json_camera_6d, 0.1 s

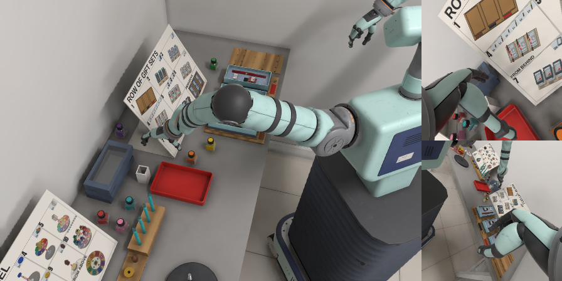R 494 -326 1273, 0 61 79, -96 21 -16, 23, tips 12 15 105, 13 64 106, 5 36 62. L -163 18 1282, 1 61 79, 97 19 -16, 81, tips 13 20 98, 17 -98 98, 4 -99 100. Base. Camera 1142, 0 -61 -79
{"right": {"position": [0.494, -0.326, 1.273], "rotation": [0.265, 0.763, -0.589, -0.964, 0.212, -0.160], "gripper": 0.023, "thumb": [0.012, 0.015, 0.105], "index": [0.013, 0.064, 0.106], "middle": [0.005, 0.036, 0.062]}, "left": {"position": [-0.163, 0.018, 1.282], "rotation": [0.249, -0.768, 0.590, 0.968, 0.189, -0.163], "gripper": 0.081, "thumb": [0.013, 0.020, 0.098], "index": [0.017, -0.098, 0.098], "middle": [0.004, -0.099, 0.100]}, "base": [0.000, 0.000, 0.000]}

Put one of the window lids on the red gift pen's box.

{"right": {"position": [0.494, -0.326, 1.273], "rotation": [0.265, 0.763, -0.590, -0.964, 0.211, -0.160], "gripper": 0.023, "thumb": [0.013, 0.014, 0.105], "index": [0.013, 0.064, 0.106], "middle": [0.005, 0.036, 0.062]}, "left": {"position": [-0.216, 0.033, 1.276], "rotation": [0.257, -0.770, 0.584, 0.966, 0.201, -0.160], "gripper": 0.081, "thumb": [0.013, 0.020, 0.098], "index": [0.017, -0.098, 0.099], "middle": [0.004, -0.099, 0.099]}, "base": [0.000, 0.000, 0.000]}
